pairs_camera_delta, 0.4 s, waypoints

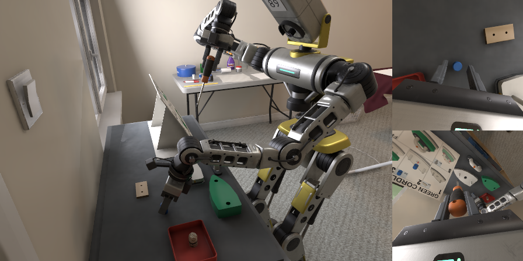R 49 -241 968, -28 94 19, 87 34 -36, 33. L -94 221 779, -37 81 46, 15 -44 89, 46. Base. Camera 574, -4 -90 -43

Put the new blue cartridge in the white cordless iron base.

R: position x=+0 y=+0 z=+0 grip=-32 | L: position x=-2 y=+4 z=+3 rotation rx=-0.1 ry=-0.2 rz=+0.3 | base forward=+0 left=+0 turn_left=+0.0
